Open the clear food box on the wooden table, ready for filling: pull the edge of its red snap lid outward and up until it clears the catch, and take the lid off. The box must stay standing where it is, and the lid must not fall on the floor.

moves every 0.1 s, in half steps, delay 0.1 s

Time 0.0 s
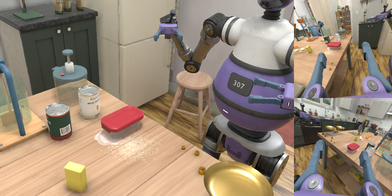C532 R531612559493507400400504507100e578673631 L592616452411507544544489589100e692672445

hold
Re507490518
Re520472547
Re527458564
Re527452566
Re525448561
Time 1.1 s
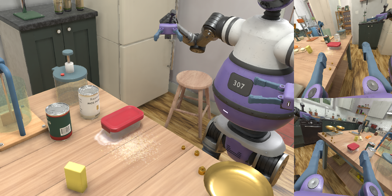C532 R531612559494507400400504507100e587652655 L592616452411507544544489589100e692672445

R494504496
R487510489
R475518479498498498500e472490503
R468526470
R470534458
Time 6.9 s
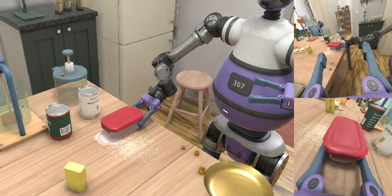C532 R492668476433536435430500572075e530659591 L593616452411507544544489589100e692672445

R504510502521500477500
R504510504523500475500
R504508504525500475500
R504508504525500473500e486480469
R504508504525500475500
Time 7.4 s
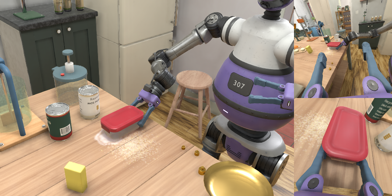C532 R493669477442559444431500572075e524652586 L593616452411507544544489589100e692672445

R504508504523500477500
R504506504519500481500
R502506502513500487500
hold
hold
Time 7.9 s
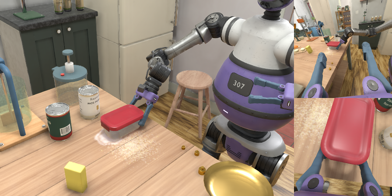C532 R494669478453576455431500572075e522648579 L593616452411507544544489589100e692672445

R500504500502500496511
R500502500
R500500500
R500498500
R506496504
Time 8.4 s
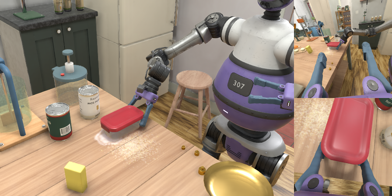C532 R494669478455578456430500572086e522648579 L592616452411507544544489589100e692672445

R509498511
R515500515502500498500
R517498517504500496500
R515494515511500491500
R511490513515500485500
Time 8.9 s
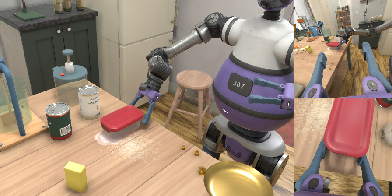C532 R497668480456579457430500572086e522648581 L592616452411507544544489589100e692672445

R510488509517500481500
R510488509517500481500
R508490506515500485500
R506492504513500489500
R504494504508500492500
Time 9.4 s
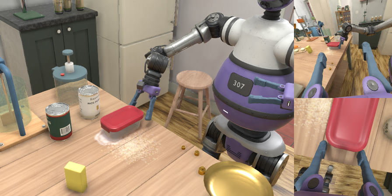C532 R500666483469590470430500572086e520643575 L592616452411507544544489589100e692672445

R502498502504500494500
hold
R500498500
hold
hold
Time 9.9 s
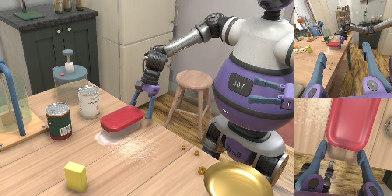C532 R500665484473593474430500572086e519642573 L592616452411507544544489589100e692672445

hold
R500502500500500500460
R500502500500500500460
R500500500500500500460
R500500500500500500460
R500500500500500500460
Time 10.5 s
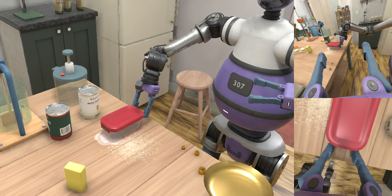C532 R500665484473593474430500572048e519642573 L592616452411507544544489589100e692672445

R500500500500500500490
R500500500500500500490
R500500500500500500490
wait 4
R500496500
R500492500
R500484500
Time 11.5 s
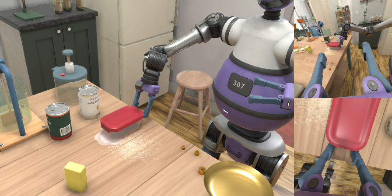C532 R500665484473593474430500572047e519642573 L592616452411507544544489589100e692672445

R500478500
R500472500
R500466500
R500468500
R500480500
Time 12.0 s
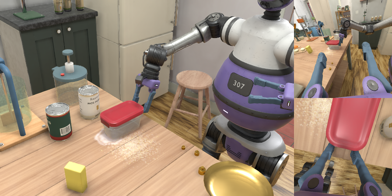C532 R500658484473593474430500572047e518639572 L592616452411507544544489589100e692672445

R500490500
hold
hold
hold
R506500494
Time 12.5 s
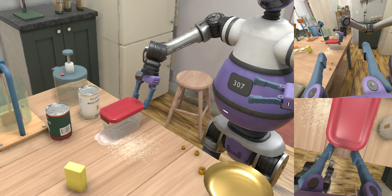C532 R500655484473593474430500572047e518637571 L592616452411507544544489589100e692672445

R511500487
R519500475
R530500464
R541500450e519502449
R549500439e523500437
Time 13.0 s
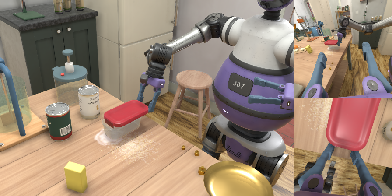C532 R505655477473593474430500572047e519637566 L592616452411507544544489589100e692672445

R558502431e528496431
R556506431
R545524446502500498500
R530544466
R515556483502500496500
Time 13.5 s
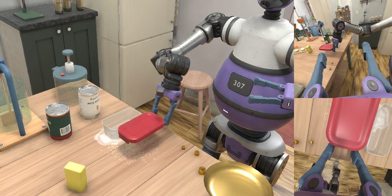C532 R519659461474593475431500572047e526637549 L593616452411507544544489589100e692672445

R504556494502500496500
R500548500502500496500
R500536502
R500526502
R500518500
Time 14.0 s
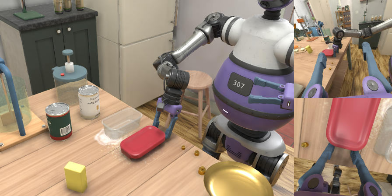C532 R520672459476594477431500572047e529641549 L592616452411507544544489589100e692672445

hold
R500504500
hold
hold
R500502500502500500523
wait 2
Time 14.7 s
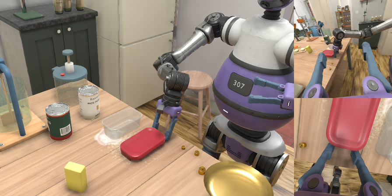C532 R520673459476595478431499572056e530642549 L592616452411507544544489589100e692672445

R500500498
R500494500
R502486502
R506474506
R510462509
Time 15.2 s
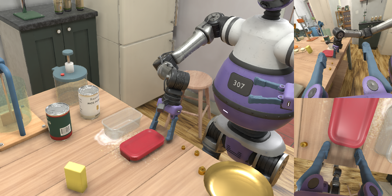C532 R521671460476595478431499572070e530642549 L592616452411507544544489589100e692672445

R513450513498500500500
R519444517498500502500
R523442521498500504500
R525442523498500504500
R521450521498500502500e479472509
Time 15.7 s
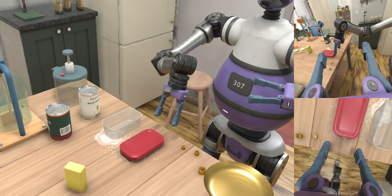C532 R526656464474594476431500572070e527638549 L592616452411507544544489589100e692672445

R517462517498500502500e475464511
R511474511e481470509
R506484506e490480505
R504494502500500500500e494490504
hold
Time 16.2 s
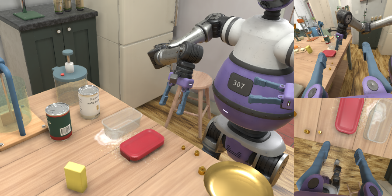C532 R529648468473593474431500572070e523631551 L593616452411507544544489589100e692672445

R500500500
hold
hold
hold
hold
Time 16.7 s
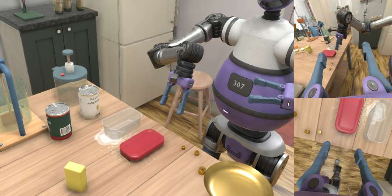C532 R529648468473593474431500572070e522630551 L592616452411507544544489589100e692672445

hold
hold
hold
hold
hold
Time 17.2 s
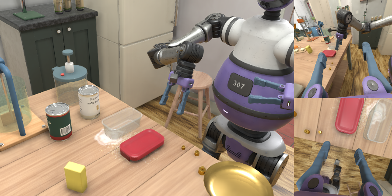C532 R529648468473593474431500572070e522630551 L592616452411507544544489589100e692672445

done
